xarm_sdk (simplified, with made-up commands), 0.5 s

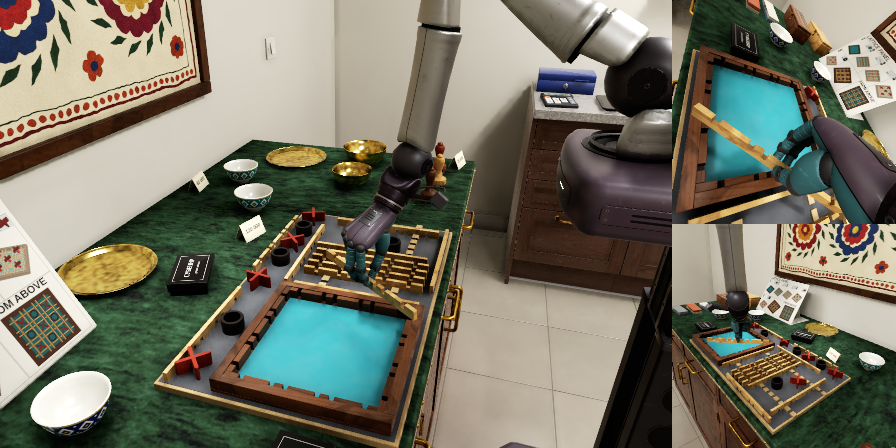R 462 59 106, 1 0 -100, 57 82 1, 3, tips 15 38 124, 23 56 125, 6 56 125, -10 42 56, -22 42 51. Base. Camera 256 861 643, 28 -84 -46, -95 -32 -1
arm.set_servo_cartesian([461.9, 59.5, 105.9, 179.7, 0.3, 145.5])
arm.set_gripper_position(26)
arm.move_thumb(15.2, 38.3, 124.0)
arm.move_index(23.4, 56.5, 125.1)
arm.move_middle(5.9, 55.9, 125.2)
arm.move_ring(-10.4, 42.0, 56.3)
arm.move_little(-21.9, 41.5, 50.9)
base.move(0.0, 0.0, 0.0)

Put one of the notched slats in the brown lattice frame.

arm.set_servo_cartesian([436.3, 109.5, 105.7, 179.8, 0.8, 121.6])
arm.set_gripper_position(0)
arm.move_thumb(17.1, 54.5, 117.6)
arm.move_index(21.7, 48.6, 122.1)
arm.move_middle(6.1, 47.9, 121.5)
arm.move_ring(-10.6, 42.2, 56.0)
arm.move_little(-21.3, 41.1, 51.7)
base.move(0.0, 0.1, 0.0)
